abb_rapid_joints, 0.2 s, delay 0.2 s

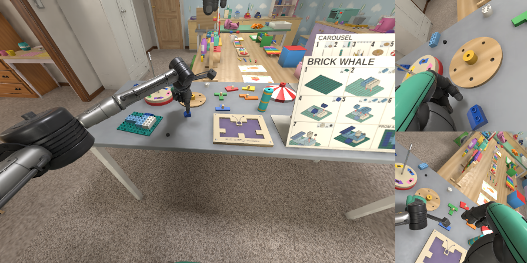R joints 138 14 -74 77 -99 103 -119, 544 15 394, 0 0 -100, 100 0 0, 96, tips 15 -12 123, 21 106 124, 4 106 125, -13 107 122, -28 104 102. L joints 94 21 -73 68 42 -79 64, 727 110 52, 0 0 -100, -95 -30 0, 34, tips 15 -13 124, 15 -80 125, 6 -43 74, -10 -40 66, -22 -40 59. Torso joints 127. Base. Head 5 28. Camera 216 8 401, 71 8 -70, 8 -100 -2
T_ROB_R: MoveAbsJ [138.0,14.5,-74.3,77.1,-98.7,102.6,-119.1], vmax, fine, tool0;
T_ROB_R: g_MoveTo 96.0;
T_ROB_R: Set_thumb [14.9,-12.0,123.1];
T_ROB_R: Set_index [21.1,105.6,124.2];
T_ROB_R: Set_middle [3.9,106.3,125.3];
T_ROB_R: Set_ring [-12.5,106.7,121.6];
T_ROB_R: Set_little [-28.2,104.4,102.2];
T_ROB_L: MoveAbsJ [94.2,21.4,-73.5,68.4,41.9,-79.0,63.5], vmax, fine, tool0;
T_ROB_L: g_MoveTo 33.5;
T_ROB_L: Set_thumb [15.4,-13.1,124.0];
T_ROB_L: Set_index [14.8,-80.1,125.5];
T_ROB_L: Set_middle [6.2,-43.2,74.0];
T_ROB_L: Set_ring [-9.9,-39.9,65.9];
T_ROB_L: Set_little [-21.6,-39.6,59.1];
Set_torso [127.4];
Set_base [0.0,0.0,0.0];
Set_head [4.9,28.1];

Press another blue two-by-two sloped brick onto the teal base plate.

T_ROB_L: MoveAbsJ [92.8,21.5,-73.8,68.1,41.1,-77.4,63.5], vmax, fine, tool0;
T_ROB_L: g_MoveTo 23.0;
T_ROB_L: Set_thumb [14.9,-18.1,124.0];
T_ROB_L: Set_index [15.3,-75.1,125.0];
T_ROB_L: Set_middle [6.3,-43.3,73.3];
T_ROB_L: Set_ring [-9.9,-39.8,66.0];
T_ROB_L: Set_little [-21.4,-39.5,58.5];
